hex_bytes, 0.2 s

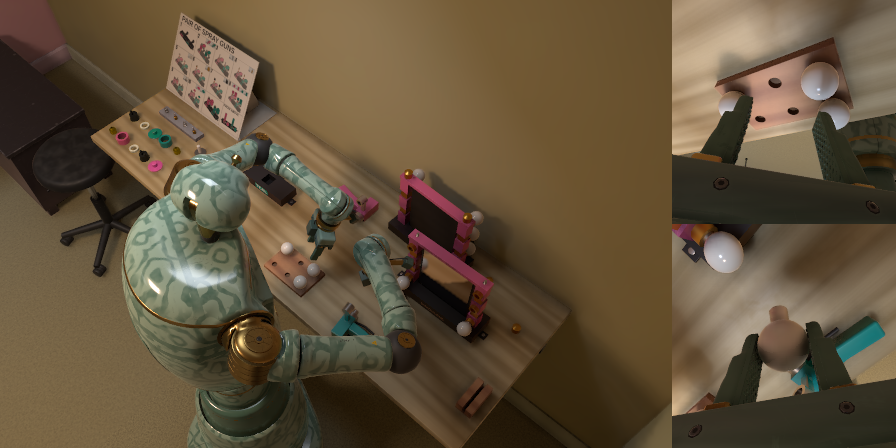R 71 1504 867, 14 99 5, 27 1 -96, 38. L -121 1538 1034, -37 93 -4, 14 1 -99, 53. Base. Camera 1641, -3 81 59, 100 3 0

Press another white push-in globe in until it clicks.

9509748248429736E4FFF8469118A28537148F884D800800800
